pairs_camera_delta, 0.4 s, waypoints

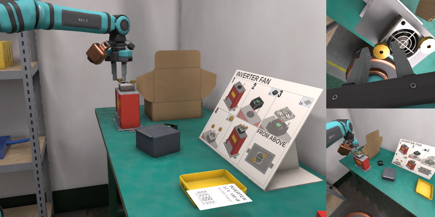R -192 -134 1332, 0 97 25, 93 10 -36, 34. Camera 411, 0 -97 -25

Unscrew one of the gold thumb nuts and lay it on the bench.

position x=+1 y=+0 z=+0 rotation rx=+0.0 ry=+0.4 rz=+0.3 grip=-15
